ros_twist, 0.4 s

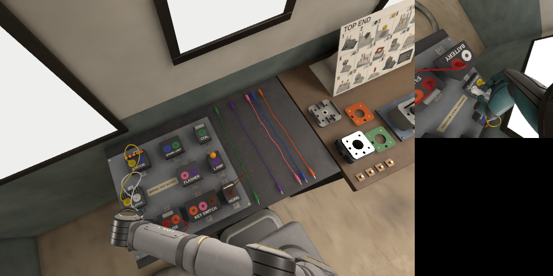R 437 353 167, 28 -41 -87, 26 90 -34, 2, tips 15 28 90, 16 48 92, 6 38 53. Base. Camera 282 130 901, 35 -11 -93, -45 -89 -6

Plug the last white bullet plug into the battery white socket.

twist: {linear: {x: -0.053, y: 0.136, z: 0.000}, angular: {x: 0.03, y: -1.01, z: 0.39}}
gripper: {position: 0.000}
thumb: {thumb_x: 0.001, thumb_y: 0.006, thumb_z: -0.002}
index: {index_x: 0.000, index_y: 0.000, index_z: 0.000}
middle: {middle_x: 0.000, middle_y: 0.000, middle_z: 0.000}
cmd_vel: {linear: {x: 0.000, y: 0.000}, angular: {z: 0.000}}
